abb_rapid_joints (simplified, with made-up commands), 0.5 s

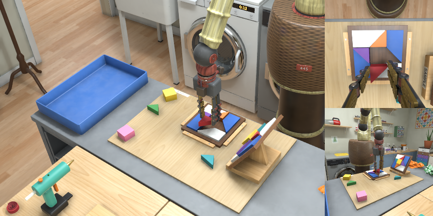R joints 30 43 19 90 1 27 -15, 554 -295 82, 0 1 -100, 27 96 1, 46. Torso joints 414. Camera 1734 113 1194, -68 -35 -64, -37 92 -10
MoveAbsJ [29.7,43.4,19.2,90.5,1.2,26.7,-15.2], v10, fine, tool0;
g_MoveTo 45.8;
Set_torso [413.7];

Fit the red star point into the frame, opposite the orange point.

MoveAbsJ [29.9,43.8,19.2,90.1,0.8,26.5,-13.3], v10, fine, tool0;
g_MoveTo 40.2;
